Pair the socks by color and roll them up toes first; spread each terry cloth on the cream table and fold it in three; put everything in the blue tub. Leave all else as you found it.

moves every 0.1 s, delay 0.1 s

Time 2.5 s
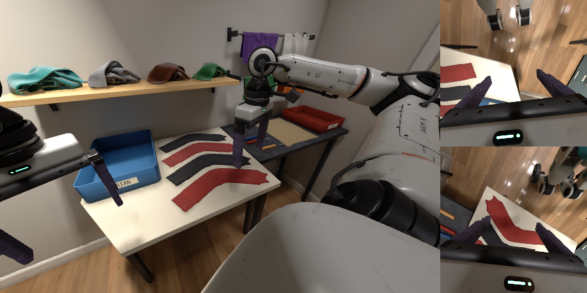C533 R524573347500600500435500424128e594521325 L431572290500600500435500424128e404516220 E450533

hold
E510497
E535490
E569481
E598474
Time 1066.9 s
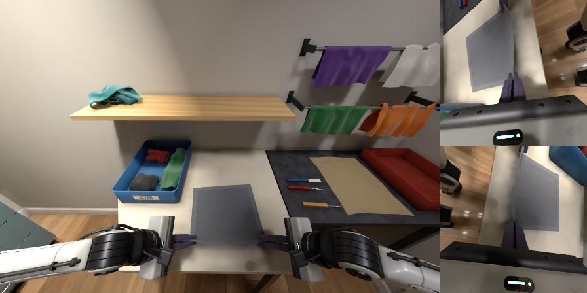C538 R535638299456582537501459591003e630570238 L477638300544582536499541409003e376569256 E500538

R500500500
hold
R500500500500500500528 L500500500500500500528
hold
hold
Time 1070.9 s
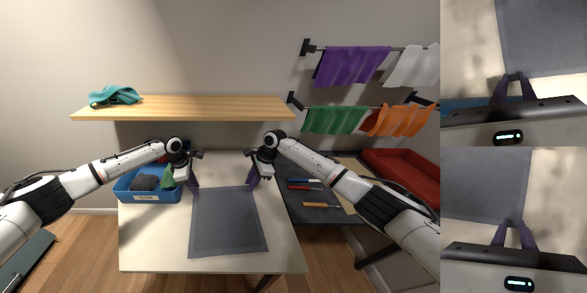C538 R532638353478597499493499600031e586571289 L474638349522597502508500400031e410565291 E500538

R500510501 L501510501
R500506500 L500506501
hold
L500500500
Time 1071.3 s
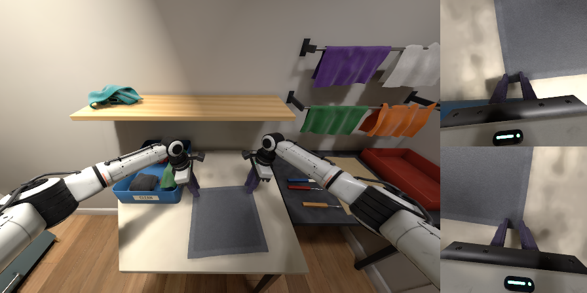C538 R532641353478598498493500600031e584572289 L475641349522597502508500400031e412567291 E500538

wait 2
R500502500 L500502500
R500504500 L500503500
R500504500 L500504500
R500504500 L500504500
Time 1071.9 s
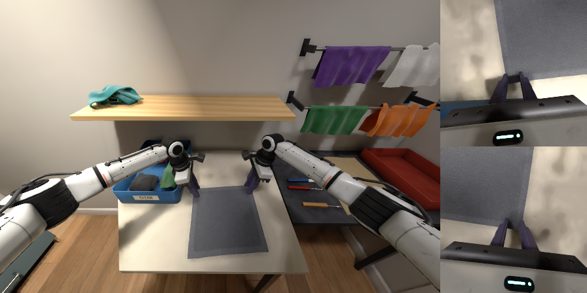C538 R532642353478598498493500600031e584573289 L475642349522597502508500400031e412567291 E500538

R500505500 L500505500
R500505500 L500506500
hold
hold
R500505500499500500497 L500505500500501500497
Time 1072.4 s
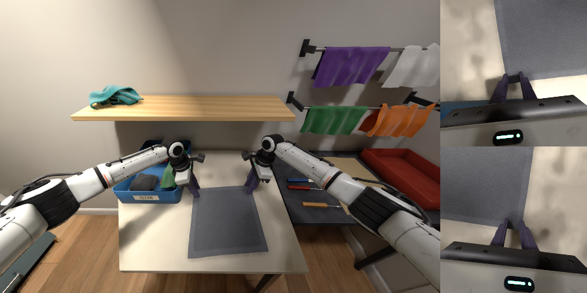C538 R532642354478598499493500600031e583573290 L475642350522597502508500400031e412568291 E500538

hold
L500505500500500500500
R500505500500500500496 L500505500500499500508
R500505500500500500508 L499505500500500500497
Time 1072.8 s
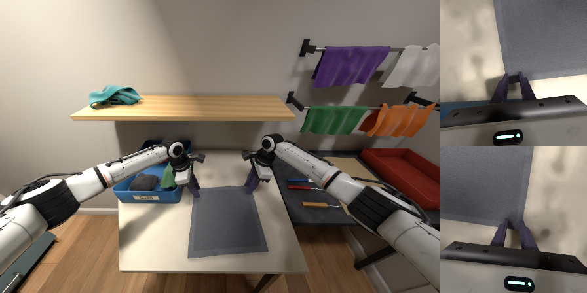C538 R532642354478598498493500600027e583573290 L475642350522597502507500400028e412568291 E500538

R500505499500500500497
L499506500
L499506500500500500497
R501506500
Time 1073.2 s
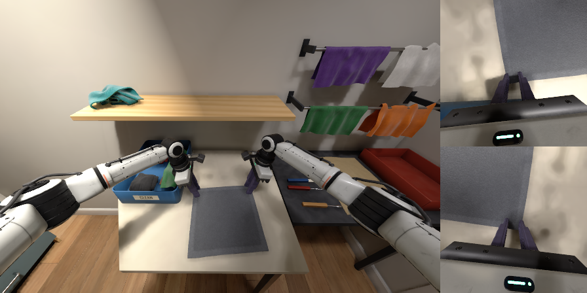C538 R532642354478598499493500600028e583573290 L475642350523597502507500400023e412568291 E500538

L499506500500500500497
R501506500500500500497
L499506500500499501497
R501505500499501500497
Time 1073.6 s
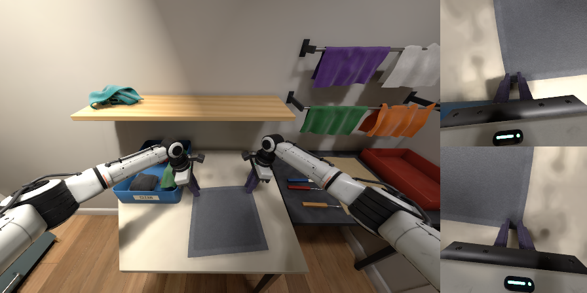C538 R532642354478598499493500600022e584573290 L475642350523597502507501400018e412568291 E500538

L499506500499500500497
R501506500500500500497
L499506500500500500497
R501505500500500500497
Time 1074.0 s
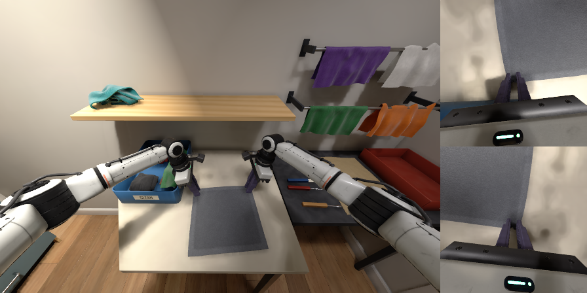C538 R532642354478597499493500600016e584573290 L475642350523597502507500400013e412568291 E500538

L499507500500500501497
R501505500499500500497
L499506499499500500497
R501505500500500499497
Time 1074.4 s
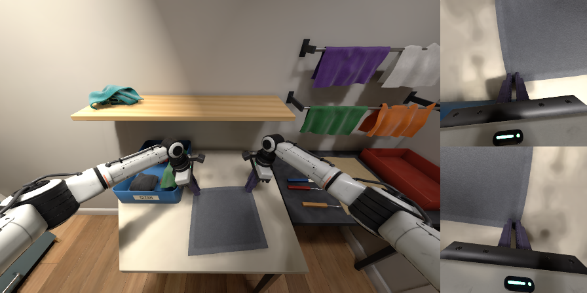C538 R532642354477597498493500600011e584573290 L475642350523597502507501400007e412568291 E500538

L499506499500500501497
R501505500500500500497 L499506499500500501500
hold
hold
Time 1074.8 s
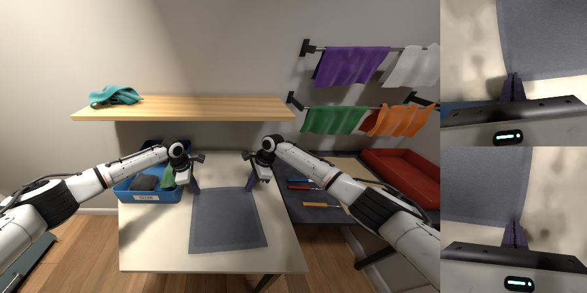C538 R531642354478597499493500600003e584573290 L475642350523597503507501400004e412568291 E500538

hold
L498507500499500500508
R501505500499500500508
hold
hold
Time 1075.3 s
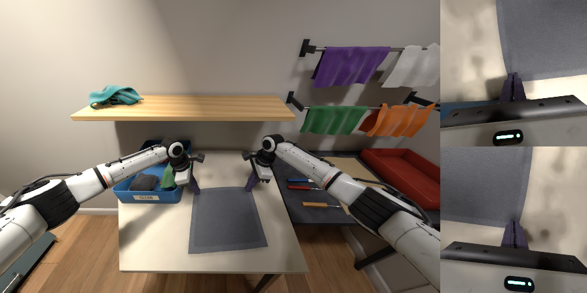C538 R531642354477597498493500600003e584573290 L475642350523597502507500400004e412568291 E500538

R501506500500500499500 L499506499
hold
hold
hold
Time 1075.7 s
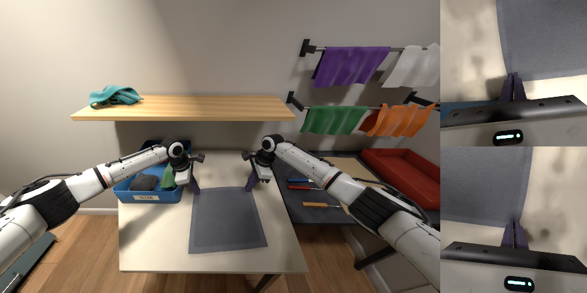C538 R531642354478598498493500600004e584573290 L475642350523597502507501400005e412568291 E500538

R501506500500500500504 L498507499500500501504
hold
hold
L499507499499500500500
hold
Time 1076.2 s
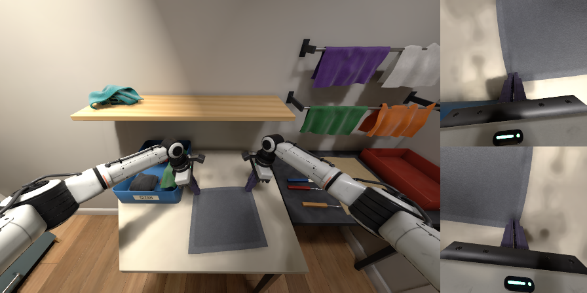C538 R531642354478597499493500600004e584573290 L475642350523597503507501400004e412568291 E500538

hold
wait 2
R501501500 L499502499500500501500
R501497499501501500500 L499498499501500501500
R501490498504501500500 L499491497502499501500
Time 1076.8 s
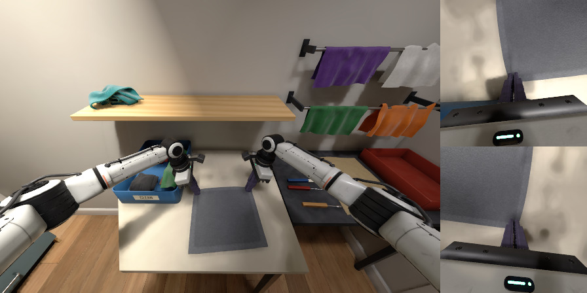C538 R532642353478597499493500600003e584573289 L475642350523597503507501400004e412568291 E500538

R501485496506500500500 L499485495504499501500
R501484493507500501500 L500484493508500501500
R501486490509500501500 L500486490510500501500
R501489488510500501500 L501489488510500501504
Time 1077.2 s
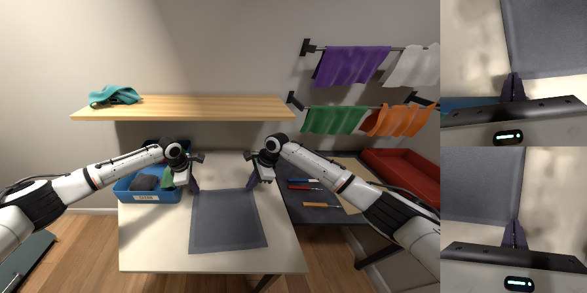C538 R532636351477597507493491599003e591574286 L475637347521597510508509401004e406566288 E500538

R501492486510500501500 L501492487510500501500
R501494486510499501500 L501495485509500501500
R501495485510499501500 L501496484509500501500
R502497484509500500500 L501497484510500501500
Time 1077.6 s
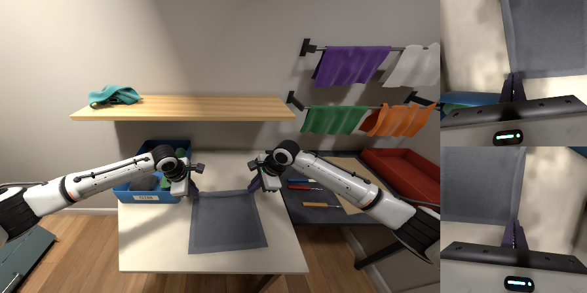C538 R532632345476594522493475597003e602576278 L475633341520595525507524403004e398566284 E500538

R502499484509500500504 L501499484510500501500
R501502484509500501500 L501502484509500501500
R501505484509500501500 L501504485508500501500e494515487
R502507485508500500500 L501506485508500501500e496522484
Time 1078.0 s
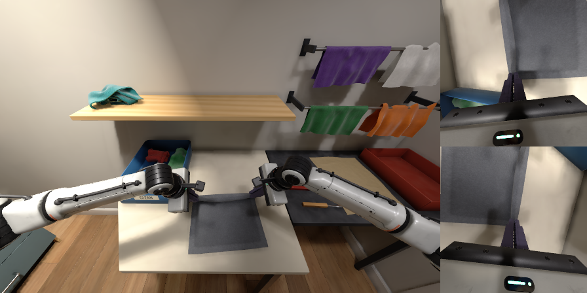C538 R533632338475590536494461592003e610578269 L476632334519590539507539408004e394568279 E500538

R501508486508500500500e512502483 L501508486508500501500e498523483
R501509487506500501500 L501510487507500501500e499522482
R501511488505500501500 L501511488505500500500e500521483
R501511490503500500500 L501510490504500500500e500517486
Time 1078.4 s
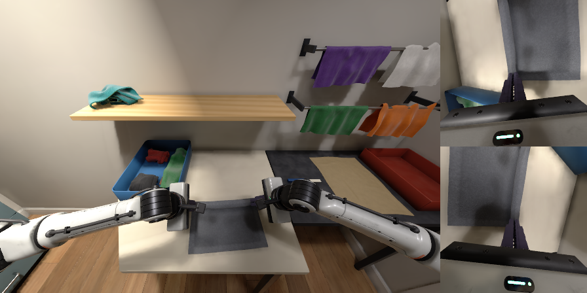C538 R533635332474585546494451587003e615579262 L476635328518585549506549413004e392578272 E500538

R500508493502500500500 L500508494e501512489
R500504497 L500505497501500501500
hold
hold
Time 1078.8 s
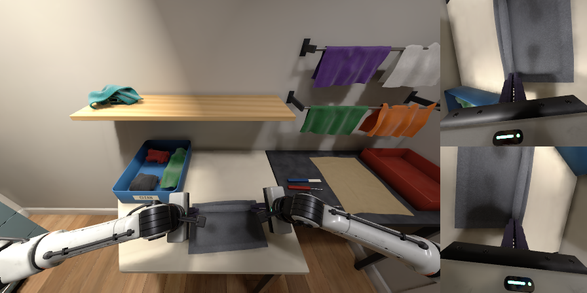C538 R533638329474583549494448585003e616580258 L477639325518583552506552415004e393584267 E500538

hold
R500500501501500500528 L499500500500500500528
hold
hold
hold
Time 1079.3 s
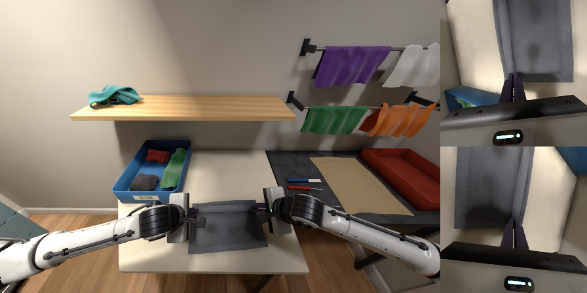C538 R533638329474583550494447585013e616580258 L476639325518583552506552415004e393583267 E500538

hold
hold
hold
hold
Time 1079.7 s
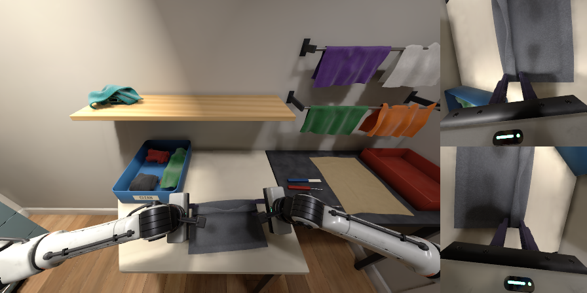C538 R533638329474583550494447585031e616580258 L476639325518583553506552415032e393583267 E500538

hold
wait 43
R501498497 L501497498500500499500
R501495494 L502494496e499505494
R501495489498500499500 L502494490499500499500e501510491
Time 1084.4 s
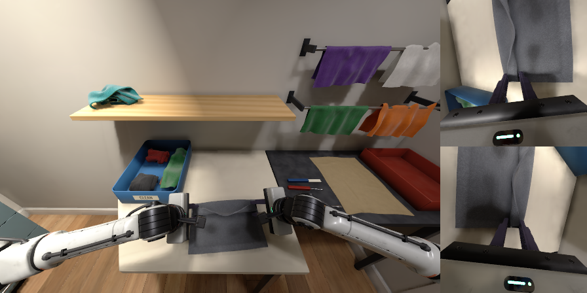C538 R533638328474583550494447585031e616580257 L477638324518583552506552415032e392583267 E500538

R501496484496500499500 L502496483497500499500e502512489
R501495481494500500500 L501496481494500500500e503511491
R502495481492500500500 L501495481492500500500e505510494
R502493481490500499500 L502493481490500499500e507509496
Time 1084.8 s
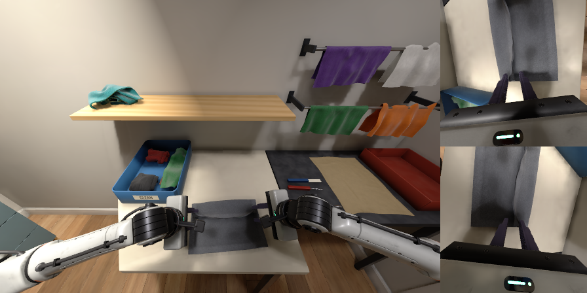C538 R534635321474586544494453588031e618579257 L477635317519586547507547412032e393588263 E500538

R501491481488500499500 L502492481488500499500e509509498
R501493481487500499500 L502494480487500499500e510509499
R501498480486500499500 L502497480487500499500e509506502
R501500480486500499500 L502500480486500499500
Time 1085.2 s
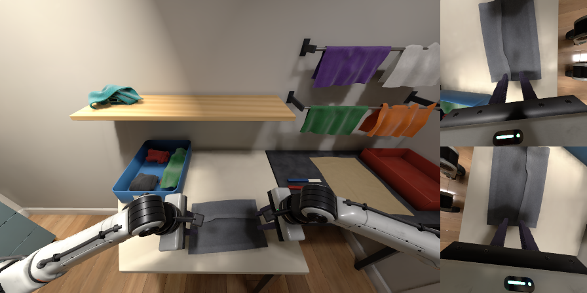C538 R535633312476593527493470595031e618576259 L478633308521593531507530405032e397592261 E500538

R501501480485500499500 L502501481485500499500
R501502481486500499500 L501503482486500499500
R501504484487500499500 L500504483487500499500
R501506488490500499500 L500506486490500500500
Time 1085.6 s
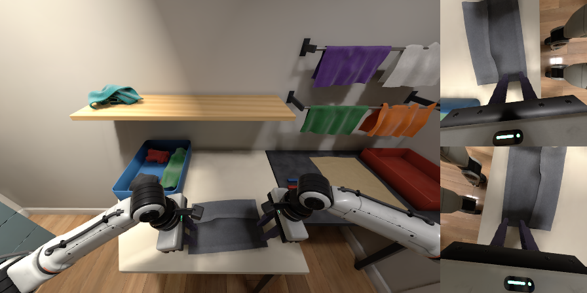C538 R535633303477597507493491599031e616575262 L478633300522597510508509401032e399593263 E500538

R501507492493500499500 L500508490493500500500
R501505496
R500502499
L499500500
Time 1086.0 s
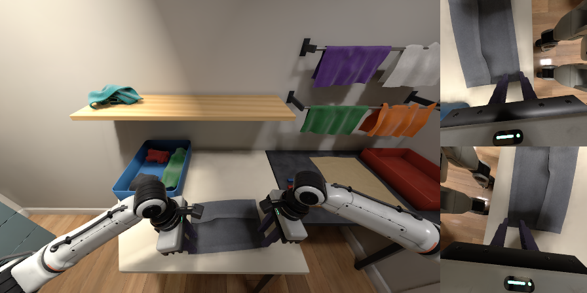C538 R535635301478598498493500600031e615576264 L479635296523597502508500400032e400593262 E500538

hold
R500501500 L500501500
R500506500 L500505500
R501510500500499500500 L500510500
R500512501 L500513500
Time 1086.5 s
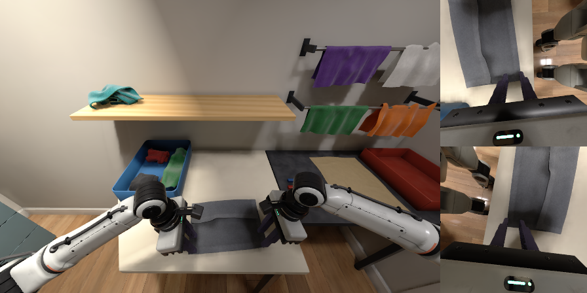C538 R535637301478598498493500600031e615577263 L478636296523597502508500400032e400594262 E500538

R500512501 L500512500
R500507500500500501500 L499507500
L500502500500501500500
hold
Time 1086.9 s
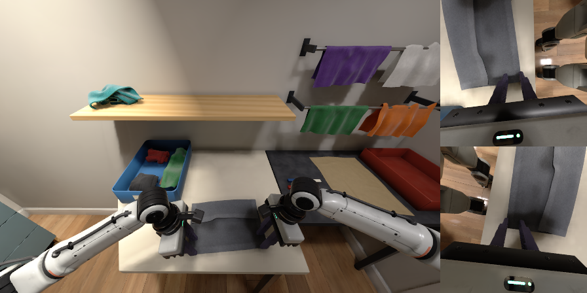C538 R535641301477597498492500600031e615578262 L478641296523597502508500400032e399595260 E500538

L500500500500500500500
R500500500
R500502500 L500502500
R500504500 L500504500
R500504500 L500505500
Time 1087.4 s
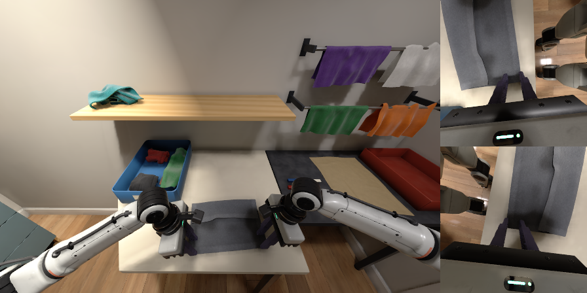C538 R536641301477597498492500600031e615578262 L478641296523597502507500400032e399595260 E500538

R500504500 L500505500
R500505500 L500506500
hold
hold
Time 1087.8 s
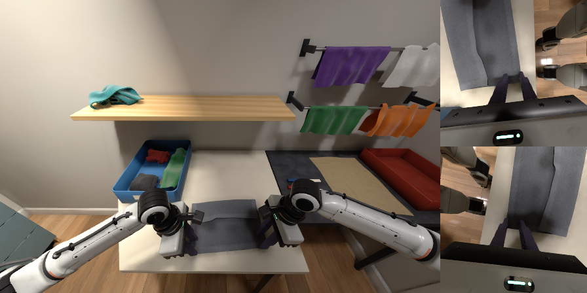C538 R536642301477597499492500600031e615579262 L478642297523597502507501400031e399595260 E500538

R500504500499500500497 L500506500499500500497
L500505500
hold
R500503500500500500496
R500503500500500500508 L500505500500500500497
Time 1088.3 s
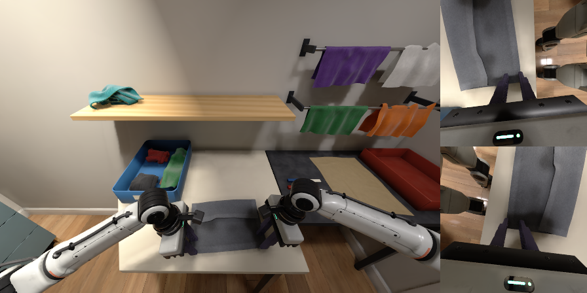C538 R535642301477597498492500600031e615579262 L478642297523597502507500400029e399595260 E500538

hold
R500503500499500500497 L499505499499500501497
hold
R500504499 L499505500499500500497
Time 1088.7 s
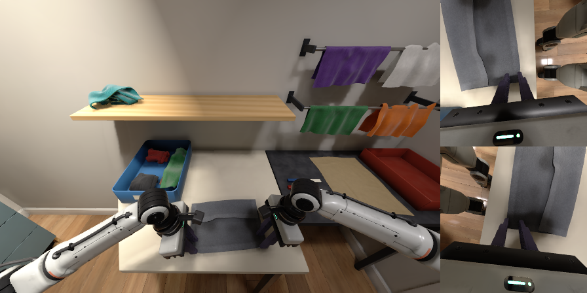C538 R535642301477597499492500600029e615579262 L478642297523597502507501400023e400595260 E500538

R500504499500500500508
L499505499499500500497
R501504499499500500497
L499505499500500501497
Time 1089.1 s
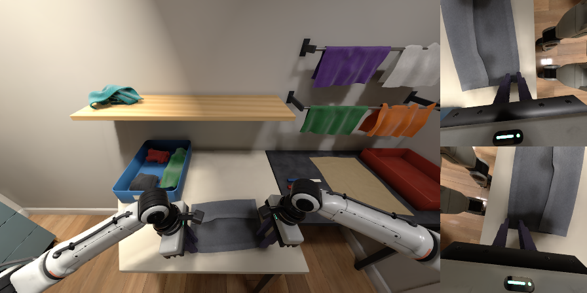C538 R535642301477597499493499600025e615579262 L478642297523597502507500400019e399595260 E500538

hold
L499506499499499500497
R500504499499500499497
L499505499499500501497
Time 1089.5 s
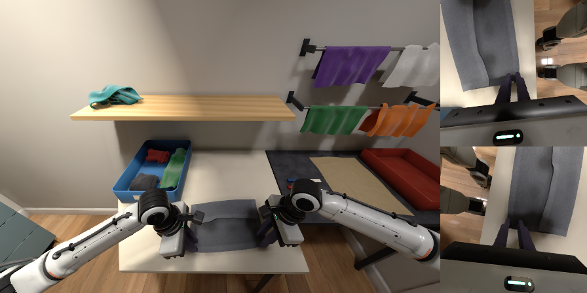C538 R535642301477597499493499600023e615579262 L478642297523597503507501400014e399595260 E500538

R500503499499500500497
L499506499499500500497
R501504498499500500497
L499505499499500501497
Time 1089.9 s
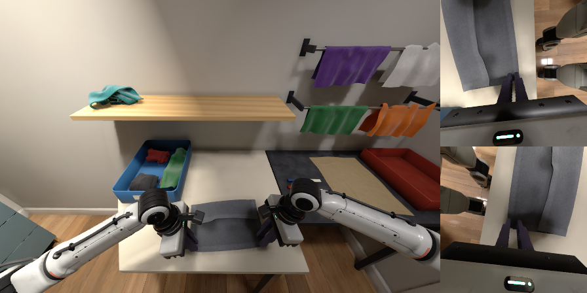C538 R535642301477597499493500600017e614579262 L478642297523597502507501400008e399595260 E500538

R501504498499500499497 L499505499499500501500
R501505498
R501505498499499500497
hold
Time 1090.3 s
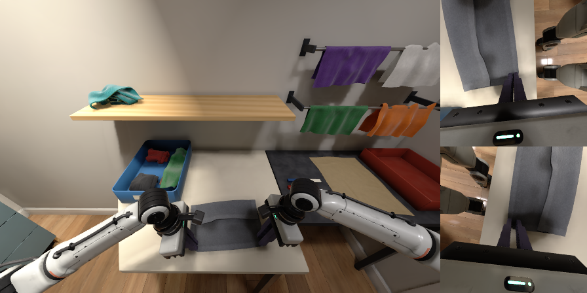C538 R535642301477597499493499600013e614579262 L479642297523597502507501400004e400595260 E500538

hold
R501505498499500499500
hold
R501504498
